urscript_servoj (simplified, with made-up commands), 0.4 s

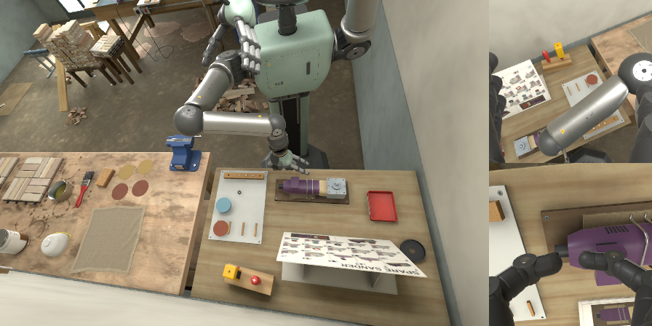R joints 106 26 -112 126 -69 1 109, 400 -89 121, 3 3 -100, 19 98 3, 14, tips 0 -17 129, 23 102 130, 0 15 131, -23 101 130. L joints 163 -1 -82 80 -78 24 -120, 388 -187 708, 69 -39 -61, -58 -80 -15, 126, tips 0 76 145, 23 -74 147, 0 -74 147, -23 -74 147. Torso joints 794. Base. Camera 901 -93 1087, -50 -15 -85, 5 98 -21
right: servoj([1.8472, 0.4563, -1.9543, 2.2033, -1.1969, 0.0108, 1.8956])
right: rq_move(227)
right: set_thumb([0.000, -0.017, 0.129])
right: set_index([0.023, 0.102, 0.130])
right: set_middle([0.000, 0.015, 0.131])
right: set_ring([-0.023, 0.101, 0.130])
left: servoj([2.8469, -0.0131, -1.4256, 1.3961, -1.3531, 0.4270, -2.0890])
left: rq_move(0)
left: set_thumb([0.000, 0.076, 0.145])
left: set_index([0.023, -0.074, 0.147])
left: set_middle([0.000, -0.074, 0.147])
left: set_ring([-0.023, -0.074, 0.147])
set_torso([0.794])
set_base([0.000, 0.000, 0.0000])

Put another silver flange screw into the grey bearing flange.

right: servoj([1.8508, 0.8052, -2.0386, 2.3779, -1.2288, -0.0783, 2.0426])
right: set_index([0.023, 0.102, 0.129])
right: set_middle([0.000, 0.014, 0.131])
right: set_ring([-0.023, 0.103, 0.129])
left: servoj([2.8468, -0.0132, -1.4264, 1.3948, -1.3537, 0.4277, -2.0901])
set_base([0.000, 0.000, -0.0004])
